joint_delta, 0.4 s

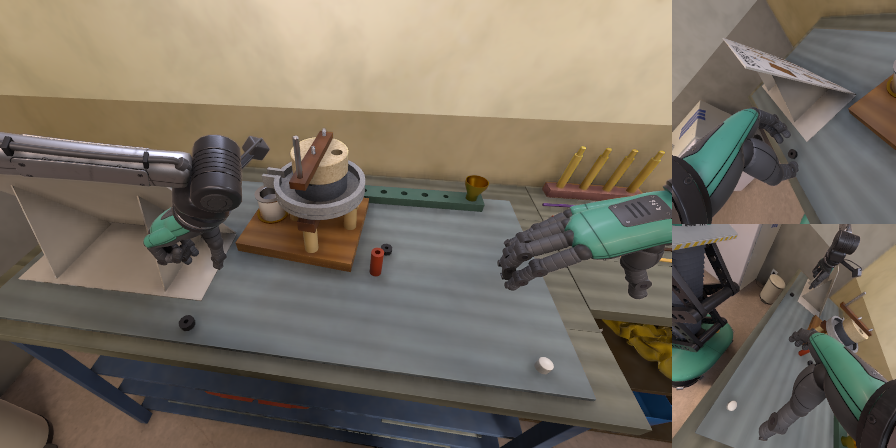R joints 75 80 -66 115 120 -75 -60, 383 -245 216, 0 0 -100, -1 100 0, 96, tips 15 -27 114, 21 120 115, 4 120 116, -13 121 113, -28 117 92. L joints 120 55 -124 124 72 -101 144, 411 275 165, 1 0 -100, -21 -98 0, 39, tips 15 -20 124, 24 -74 126, 6 -73 126, -10 -40 66, -22 -39 60. Torso joints 278. Base. Head 8 38. Camera 124 12 538, 72 11 -68, 14 -99 -1

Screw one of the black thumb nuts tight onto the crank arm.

R499500499500499501500500t500499499i500500500m500500500r500500500l500501500 L378613465547316550495499t500500500i500500500m500501500r500500500l500500500 B500500500 E499500
